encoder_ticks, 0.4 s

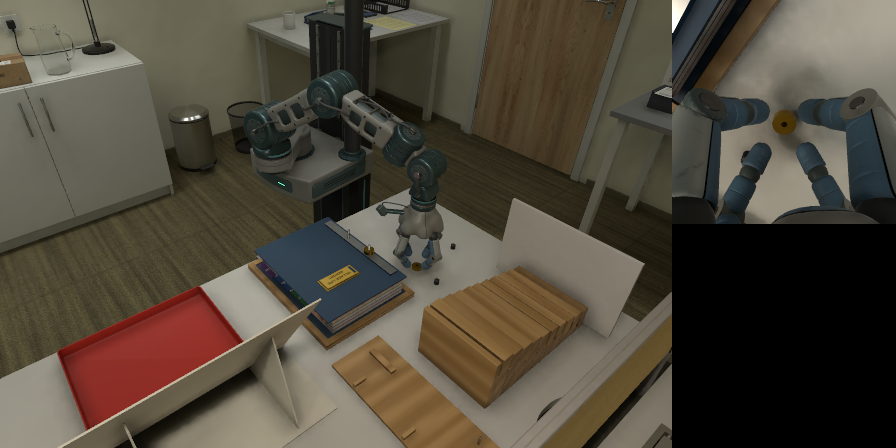R joints -35 -64 50 69 0 61 -73, 128 583 791, 0 0 -100, -99 16 0, 43, tips 0 -31 157, 31 0 157, 0 31 157, -31 0 157. Torso joints 507. Base. Camera 929 1134 1597, -55 -59 -59, -72 69 -1
1655,1324,2619,2831,2052,2741,1218,43,0,-31,157,31,0,157,0,31,157,-31,0,157,507,0,0,2048

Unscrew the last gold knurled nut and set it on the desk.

1690,1307,2560,2841,2048,2789,1373,34,0,-26,156,21,0,154,0,22,154,-23,0,154,506,0,0,2048
